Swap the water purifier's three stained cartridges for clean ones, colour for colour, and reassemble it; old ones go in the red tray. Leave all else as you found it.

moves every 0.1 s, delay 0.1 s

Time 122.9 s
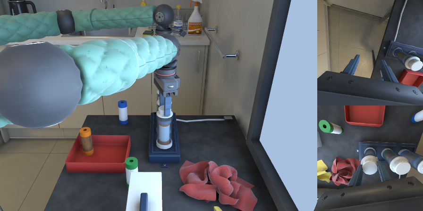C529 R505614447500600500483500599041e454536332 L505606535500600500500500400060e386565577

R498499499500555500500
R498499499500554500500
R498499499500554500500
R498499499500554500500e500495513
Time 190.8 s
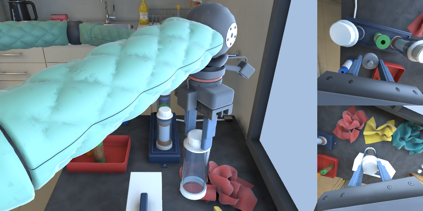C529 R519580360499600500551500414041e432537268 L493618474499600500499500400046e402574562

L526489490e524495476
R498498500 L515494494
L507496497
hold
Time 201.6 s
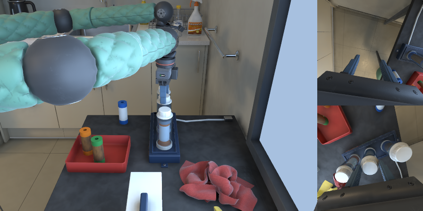C529 R505614470499600500518500598051e455539353 L505606557500600500499500400060e380564580

R499499498500444500500
R499498499501444500500
R499498499501444500500
R498498499500445500500
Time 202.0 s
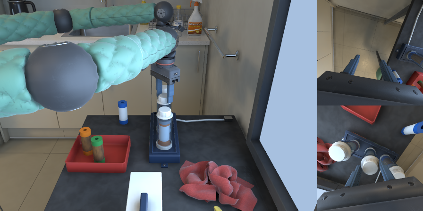C529 R505614470500600499439500580051e456542353 L505606557500600500499500400060e380564580

R498498499500446500500
R499499499500446500500e500509510
R499499499500445500500
R499498499501445500500
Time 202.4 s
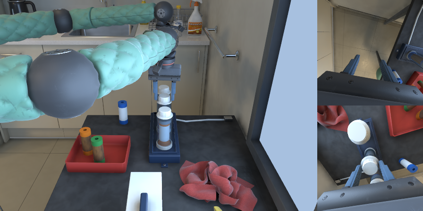C529 R505614470500600499400500498051e456545352 L505606557500600500499500400060e380564580

R499498499501445500500
R499498499500444500500
R499498499500445500500
R499498499500446500500
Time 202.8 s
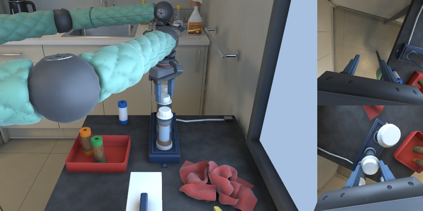C529 R505614470500600500435500424051e456547352 L505606557500600500499500400060e380564580

R499498499500449500500
R498498499500468500500
hold
hold
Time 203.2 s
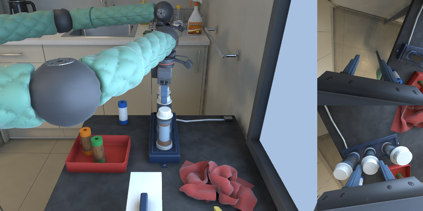C529 R505614470500600500497500400051e456549352 L505606557500600500499500400060e380564580

R499499499500500500460
R499499499500500500460
R499499499500500500460
R499498499500500500460
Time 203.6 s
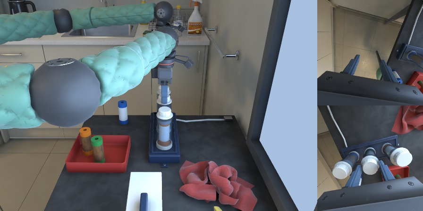C529 R505614470500600500499500400050e456549352 L505606557500600500499500400060e380564580

R499498499500500500490
R499498499500500500490
R499498499500500500490
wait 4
R499498499500524500500
R499498499500547500500e499500511
R499498499500555500500
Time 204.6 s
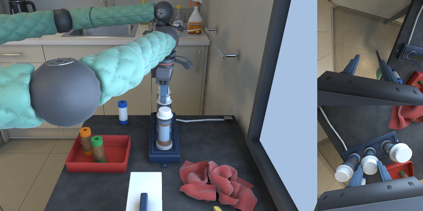C529 R505614470500600500474500403041e456549352 L505606557500600500499500400060e380564580

R499498499500554500500
R499498499500555500500
R499498499500555500500
R499498499500554500500
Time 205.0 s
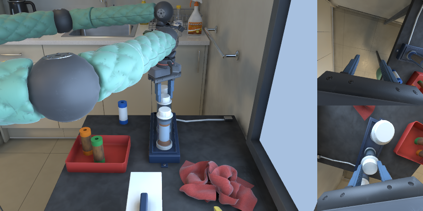C529 R505614470500600500412500453041e456546352 L505606557500600500499500400060e380564580

R499498499499555500500
R499498499499555500500
R499498499500555500500e499498512
R499498499500555500500
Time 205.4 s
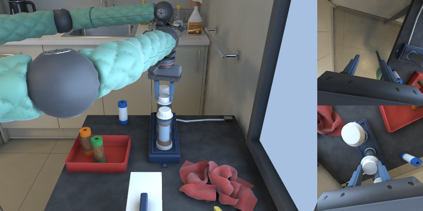C529 R505614470500600500406500535041e456544352 L505606557500600500499500400060e380564580

R499498499500554500500
R499498499500556500500
R499498499500555500500
R499498499500554500500
